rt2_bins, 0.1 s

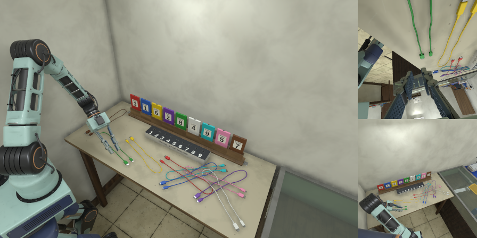R 358 51 88, -3 -76 -65, 100 -4 0, 24. Base. Camera 48 -673 865, 58 53 -62, 70 -72 3

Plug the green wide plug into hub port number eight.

0 132 123 120 129 129 128 211 128 128 128
